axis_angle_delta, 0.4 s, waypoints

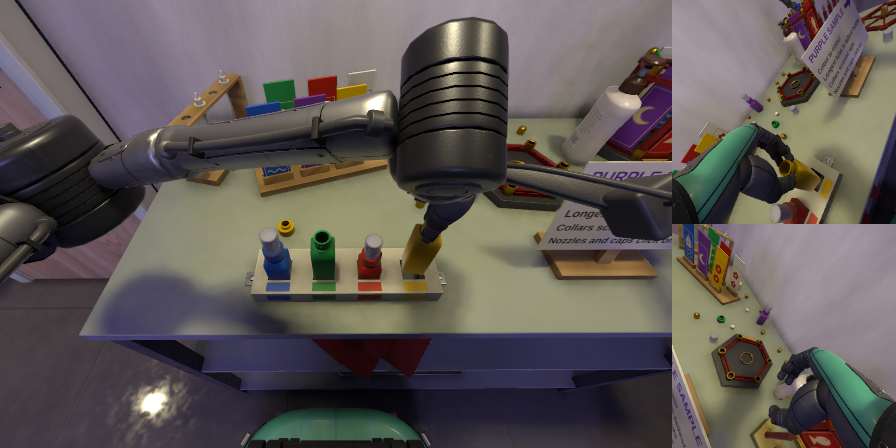R 539 -526 1050, -1 0 -100, 87 49 0, 38, tips 15 20 124, 23 73 125, 6 73 125, -10 40 66, -21 39 60. L 377 -122 949, 0 0 -100, -86 51 0, 14, tips 15 -31 124, 25 -60 126, 6 -61 125, -10 -43 56, -22 -42 51. Base. Head 0 40. Camera 171 0 1218, 61 0 -79, 0 -100 0

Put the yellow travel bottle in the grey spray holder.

right position: 0.0 0.0 0.0; gripper: 3.8; thumb: 0.0 0.0 0.0; index: 0.0 0.0 0.0; middle: 0.0 0.0 0.0; ring: 0.0 0.0 0.0; little: 0.0 0.0 -0.1
left position: 0.0 -0.1 -0.2; rotation: 0.00 0.01 1.00 2.9; gripper: 0.0; thumb: 0.3 -1.6 -0.5; index: -0.2 0.9 -0.3; middle: 0.0 0.6 -0.3; ring: 0.0 0.0 0.0; little: 0.0 0.0 0.0
